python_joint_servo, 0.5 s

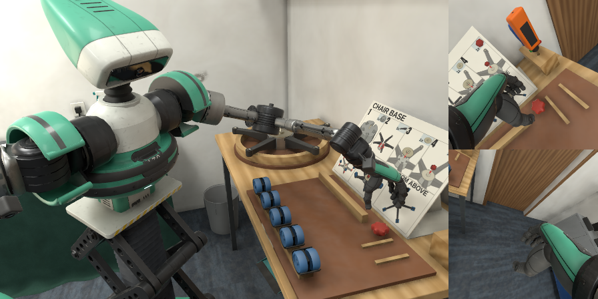R joints 87 112 -67 121 103 -63 -4, 387 -427 263, -1 0 -100, 97 26 -1, 49, tips 15 15 124, 21 79 125, 4 79 125, -13 80 122, -28 81 109. L joints 62 50 -52 90 33 -82 65, 616 328 112, 1 0 -100, -83 -56 -1, 60, tips 15 -9 125, 21 -85 126, 4 -85 125, -12 -86 122, -28 -88 109. Torso joints 238. Base. Camera 710 -476 637, -55 73 -41, 82 56 -9
right.servo_j([1.521, 1.946, -1.171, 2.111, 1.800, -1.102, -0.078])
right.gripper.move(0.049)
right.move_thumb(0.015, 0.015, 0.124)
right.move_index(0.021, 0.079, 0.125)
right.move_middle(0.004, 0.079, 0.125)
right.move_ring(-0.013, 0.080, 0.122)
right.move_little(-0.028, 0.081, 0.109)
left.servo_j([1.074, 0.864, -0.904, 1.578, 0.584, -1.438, 1.141])
left.gripper.move(0.060)
left.move_thumb(0.015, -0.009, 0.125)
left.move_index(0.021, -0.085, 0.126)
left.move_middle(0.004, -0.085, 0.125)
left.move_ring(-0.012, -0.086, 0.122)
left.move_little(-0.028, -0.088, 0.109)
torso.move(0.238)
base.move(0.000, 0.000, 0.000)

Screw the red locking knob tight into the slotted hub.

right.servo_j([1.521, 1.945, -1.170, 2.111, 1.800, -1.103, -0.079])
right.gripper.move(0.050)
left.servo_j([1.046, 0.850, -0.914, 1.559, 0.558, -1.404, 1.158])
left.gripper.move(0.061)
left.move_thumb(0.015, -0.010, 0.125)
left.move_index(0.021, -0.085, 0.125)
left.move_middle(0.004, -0.085, 0.126)
left.move_ring(-0.012, -0.085, 0.122)
